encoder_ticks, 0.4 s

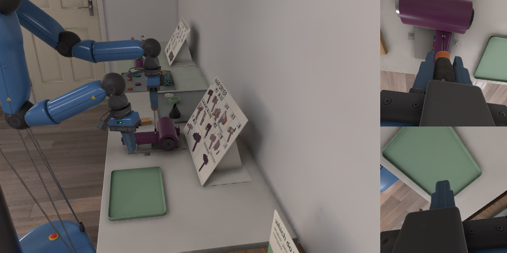R joints 33 -10 126 -1 -105 -70, 341 -391 186, 14 -11 -98, 58 -80 17, 0. L joints -40 45 51 0 -95 15, 540 -178 211, 0 -2 -100, -43 -90 1, 30. Torso joints 843. Base. Camera -22 -1294 802, 48 73 -49, 84 -55 1
2428,1932,3477,2041,850,1252,0,1588,2559,2633,2054,962,2216,30,843,0,0,2048

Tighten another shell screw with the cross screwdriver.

2429,1932,3476,2041,851,1252,0,1585,2557,2637,2043,959,2836,0,843,0,0,2048
